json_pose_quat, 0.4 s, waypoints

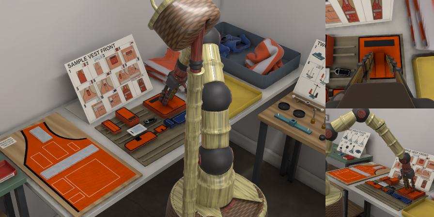R 620 -317 58, 42 0 -91, -1 -100 0, 44. Base. Camera -856 1086 1450, 60 -55 -58, -68 -74 1
{"arm": {"position": [0.620, -0.317, 0.058], "rotation": [0.000, 0.976, -0.004, 0.216], "gripper": 0.044}, "base": [0.000, 0.000, 0.000]}

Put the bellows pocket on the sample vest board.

{"arm": {"position": [0.620, -0.318, 0.056], "gripper": 0.019}}
